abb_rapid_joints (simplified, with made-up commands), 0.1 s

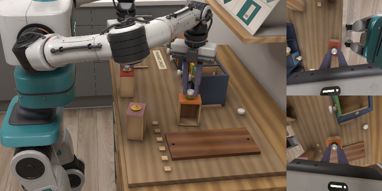R joints 111 36 -105 86 107 -88 163, 511 -198 143, 1 0 -100, 90 -43 0, 24. L joints 96 17 -78 114 -79 99 -163, 323 17 144, 0 -1 -100, -99 -14 0, 24. Torso joints 389. Base. Camera 225 -1179 724, 11 85 -51, 99 -12 2
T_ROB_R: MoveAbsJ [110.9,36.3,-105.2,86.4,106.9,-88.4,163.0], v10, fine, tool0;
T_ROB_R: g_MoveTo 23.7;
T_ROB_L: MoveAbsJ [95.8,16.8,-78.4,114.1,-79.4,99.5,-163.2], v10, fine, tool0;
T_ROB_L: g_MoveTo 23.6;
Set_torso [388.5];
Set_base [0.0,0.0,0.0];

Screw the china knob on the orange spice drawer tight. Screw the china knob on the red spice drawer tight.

T_ROB_R: MoveAbsJ [110.2,36.3,-105.7,86.4,106.6,-87.7,164.9], v60, fine, tool0;
T_ROB_R: g_MoveTo 0.0;
T_ROB_L: MoveAbsJ [95.0,16.8,-79.3,114.2,-80.5,99.0,-164.7], v50, fine, tool0;
T_ROB_L: g_MoveTo 0.0;
Set_torso [387.2];
